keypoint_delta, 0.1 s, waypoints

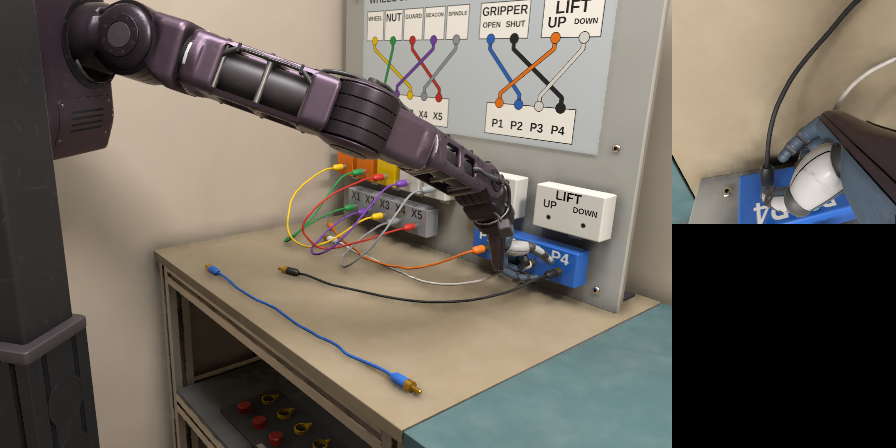R 347 343 927, 93 37 5, -36 85 39, 17, tips 12 19 104, 13 60 105, 5 36 62, -8 34 58, -18 33 50. Base. Camera 408, 0 28 96, 100 -1 0

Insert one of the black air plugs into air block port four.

R470485504501500501500500501t500500500i500500500m500500500r500500500l501500499 B500500500
